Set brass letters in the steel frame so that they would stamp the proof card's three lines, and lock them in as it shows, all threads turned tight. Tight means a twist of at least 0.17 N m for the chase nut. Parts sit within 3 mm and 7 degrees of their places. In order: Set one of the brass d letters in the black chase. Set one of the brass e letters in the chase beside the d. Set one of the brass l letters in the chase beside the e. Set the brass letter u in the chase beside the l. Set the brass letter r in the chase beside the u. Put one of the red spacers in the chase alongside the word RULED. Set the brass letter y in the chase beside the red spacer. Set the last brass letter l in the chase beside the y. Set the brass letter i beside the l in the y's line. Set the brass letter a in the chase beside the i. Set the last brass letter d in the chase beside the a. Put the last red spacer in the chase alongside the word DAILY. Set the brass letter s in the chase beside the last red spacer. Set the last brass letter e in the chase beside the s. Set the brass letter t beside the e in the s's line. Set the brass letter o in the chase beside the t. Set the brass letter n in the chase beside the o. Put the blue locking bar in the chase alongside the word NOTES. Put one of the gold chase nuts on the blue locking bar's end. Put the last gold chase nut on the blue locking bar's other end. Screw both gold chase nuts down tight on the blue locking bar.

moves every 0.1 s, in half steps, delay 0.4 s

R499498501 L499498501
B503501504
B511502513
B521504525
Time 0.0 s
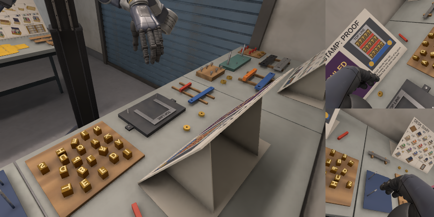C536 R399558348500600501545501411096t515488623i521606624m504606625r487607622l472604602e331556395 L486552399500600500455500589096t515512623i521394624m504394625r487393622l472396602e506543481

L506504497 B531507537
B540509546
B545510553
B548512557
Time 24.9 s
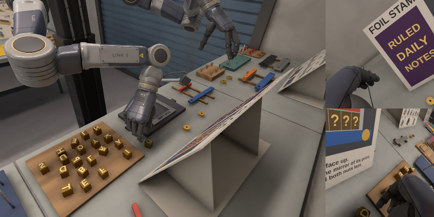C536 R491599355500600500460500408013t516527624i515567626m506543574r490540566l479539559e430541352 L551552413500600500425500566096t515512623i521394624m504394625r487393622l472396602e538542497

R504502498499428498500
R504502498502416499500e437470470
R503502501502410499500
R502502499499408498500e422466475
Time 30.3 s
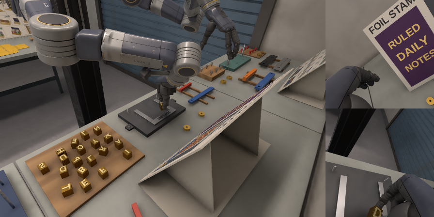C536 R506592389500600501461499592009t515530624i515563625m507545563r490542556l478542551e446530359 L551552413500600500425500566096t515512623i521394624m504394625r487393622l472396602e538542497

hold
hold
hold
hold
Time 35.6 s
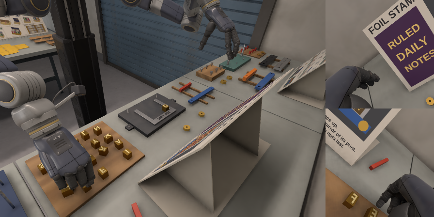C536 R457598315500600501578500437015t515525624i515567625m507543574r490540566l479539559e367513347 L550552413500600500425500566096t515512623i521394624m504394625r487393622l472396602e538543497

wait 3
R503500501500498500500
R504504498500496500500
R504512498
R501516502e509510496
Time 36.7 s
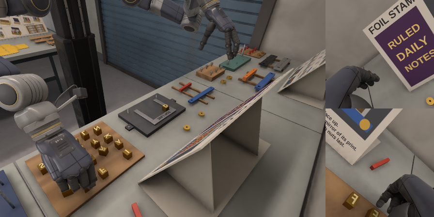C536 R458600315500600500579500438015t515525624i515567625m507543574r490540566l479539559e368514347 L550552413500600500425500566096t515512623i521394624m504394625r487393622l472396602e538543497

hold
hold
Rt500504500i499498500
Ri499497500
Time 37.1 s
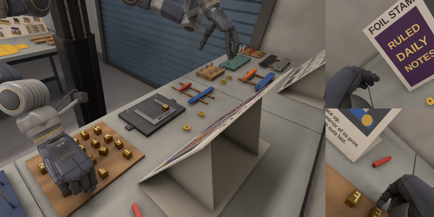C536 R458603315499600500579500438015t515525624i515567625m507543574r490540566l479539559e369515347 L550551413500600500425500566096t515512623i521394624m504394625r487393622l472396602e539543497

Rt500504500
Rt500503500i500496500
Ri500498500r500500499
Rt501506499i501494499m500500498r500500497l500500499
R499496503t501507498i501493498m500500497l501500497
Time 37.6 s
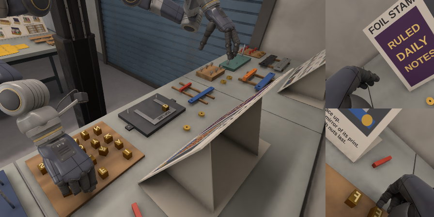C536 R458603315499600500579500438012t515528624i515566625m507543574r490540566l479539559e369515347 L550552413500600500425500566096t515512623i521394624m504394625r487393622l472396602e538542497

R499480503t501509498i501492498m500500497r500500497
R500462504i501492498m500500497r500500497l501501497
R506456513m500500497r500500497
R515460526m500500497r500500497l500500498
R527470547m500500497r500500497l500500498e515486495
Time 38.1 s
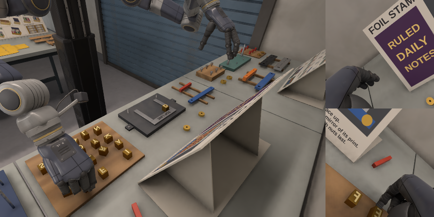C536 R458603315499600500579500438008t515530624i515564625m507543572r490540564l479539558e369515347 L550552413500600500425500566096t515512623i521394624m504394625r487393622l472396602e538542497

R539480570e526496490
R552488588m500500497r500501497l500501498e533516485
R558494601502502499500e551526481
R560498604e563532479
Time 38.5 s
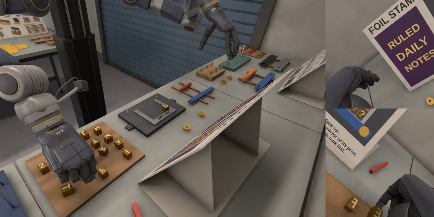C536 R460595317500600500579500438008t515531624i515564625m507543568r490540561l479540555e368510347 L550552413500600500425500566096t515512623i521394624m504394625r487393622l472396602e538542497

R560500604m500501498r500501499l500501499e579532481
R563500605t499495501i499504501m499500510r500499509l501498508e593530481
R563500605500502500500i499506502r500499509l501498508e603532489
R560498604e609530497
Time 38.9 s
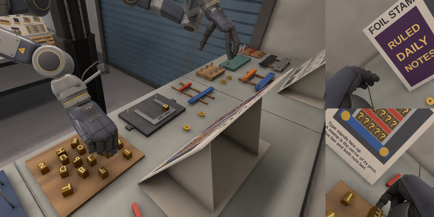C536 R470592335500600500578500438008t515531624i515563625m507543565r490541557l478541552e375513344 L550552413500600500425500566096t515512623i521394624m504394625r487393622l472396602e538542497

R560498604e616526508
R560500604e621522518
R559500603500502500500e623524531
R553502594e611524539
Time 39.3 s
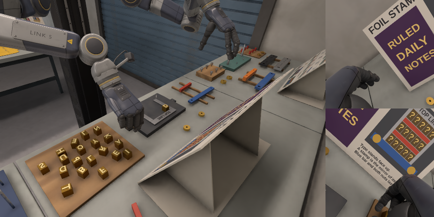C536 R484592358500600501577500437003t515534624i516561625m506543572r490540564l479539558e394519341 L550552413500600500425500566096t515512623i521394624m504394625r487393622l472396602e539543497

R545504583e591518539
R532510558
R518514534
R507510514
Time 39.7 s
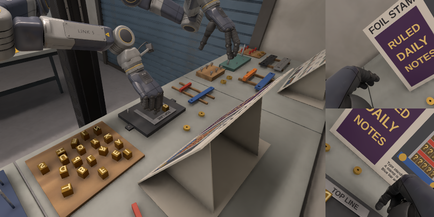C536 R498592380500600500577500436006t515532624i515563625m506543574r490540566l479539560e420525344 L550552413500600500425500566096t515512623i521394624m504394625r487393622l472396602e538542497

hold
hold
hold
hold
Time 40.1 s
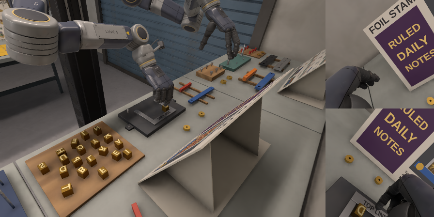C536 R505594394500600500577500436006t515532624i515563625m506543574r490540566l479539560e434528351 L551552413500600500425500566096t515512623i521394624m504394625r487393622l472396602e538542497

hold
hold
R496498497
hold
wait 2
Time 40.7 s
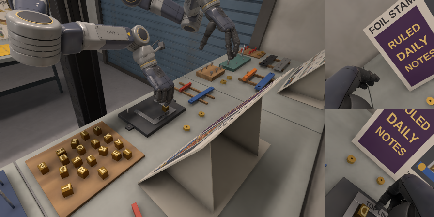C536 R506595394500600501577500436006t515532624i515563625m506543574r490540566l479539560e435529351 L551552413500600500425500566096t515512623i521394624m504394625r487393622l472396602e538543497

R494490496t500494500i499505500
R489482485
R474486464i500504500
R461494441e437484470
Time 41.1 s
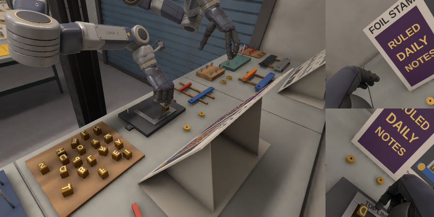C536 R506595394500600501577500436006t515532624i515563625m506543574r490540566l479539560e434529351 L551552413500600500425500566096t515512623i521394624m504394625r487393622l472396602e538543497

R448498416e413478466
R439498403e388478464
R434500396e376478472
R431500395498498501500e380478485
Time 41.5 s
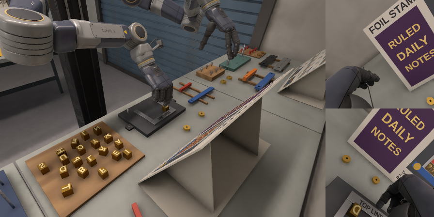C536 R503592390500600501577500436014t515526624i515567625m506543575r490540566l479539560e430527349 L551552413500600500425500566096t515512623i521394624m504394625r487393622l472396602e538543497

R434498396e387474495
R434498396e391470503
R436500395e404468512
R436500395499498498500e415464517
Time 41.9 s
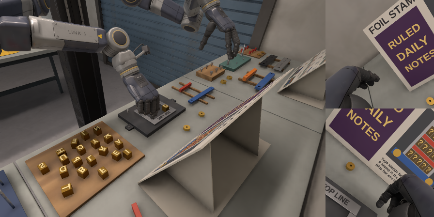C536 R491592369500600501577500436015t515526624i515567625m506543575r490540566l479539560e407522341 L550552413500600500425500566096t515512623i521394624m504394625r487393622l472396602e538542497

R435498394e428464520
R434498396
R442502408
R450506422
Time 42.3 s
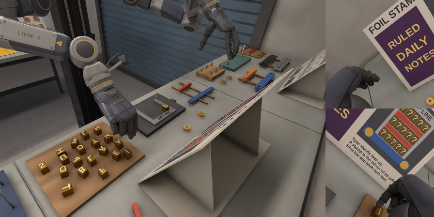C536 R477592346500600500577500437015t515526624i515567625m506543575r490540566l479539560e383516342 L550552413500600500425500566096t515512623i521394624m504394625r487393622l472396602e538543497

R465514444
R478518468
R490512489
hold
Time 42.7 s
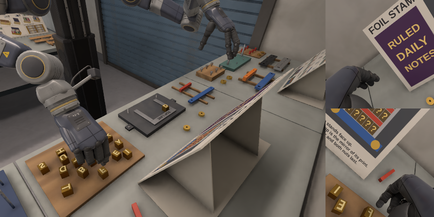C536 R463593324500600500578500437015t515526624i515567625m506543575r490540566l479539560e370510347 L550552413500600500425500566096t515512623i521394624m504394625r487393622l472396602e538542497

hold
hold
hold
hold
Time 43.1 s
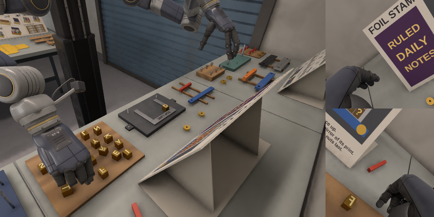C536 R458596315500600500578500437015t515526624i515567625m506543575r490540566l479539560e367510348 L550552413500600500425500566096t515512623i521394624m504394625r487393622l472396602e538542497

R502498504
hold
R502498504500498500500
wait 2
R500486504e504484500
R502474510
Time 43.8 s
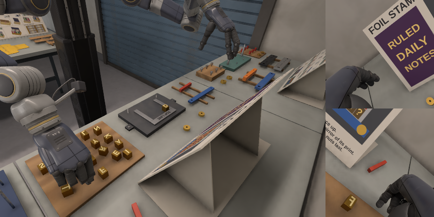C536 R458596315500600500578500437015t515526624i515567625m506543575r490540566l479539560e367510347 L550552413500600500425500566096t515512623i521394624m504394625r487393622l472396602e538542497

R515478528500502500500
R527492549501504502500
R537500564501506502500
R538500568500508500500e531520486
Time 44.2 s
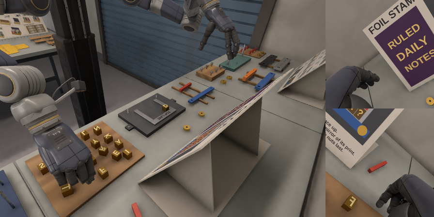C536 R458595316500600500578500438015t515526624i515567625m506543575r490540566l479539560e368509348 L550552413500600500425500566096t515512623i521394624m504394625r487393622l472396602e538543497

R535500561499506498500e533516487
R527504549500506500500
R523512540
R518516534500502500500
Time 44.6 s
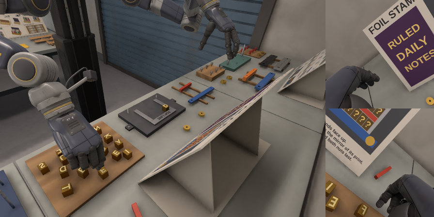C536 R463592325499600500577501436015t515526624i515567625m506543575r490540566l479539560e371510346 L550552413500600500425500566096t515512623i521394624m504394625r487393622l472396602e538543497

R512522525500502500500
R507524514
R503514507500502500500
R499504503
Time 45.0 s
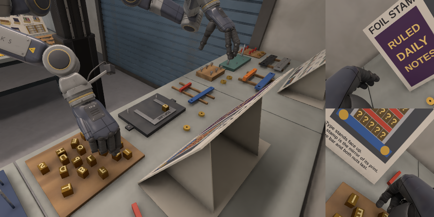C536 R470594336500600500574500432015t515526624i515567625m506543575r490540566l479539560e377514344 L550552413500600500425500566096t515512623i521394624m504394625r487393622l472396602e538542497

hold
hold
hold
hold
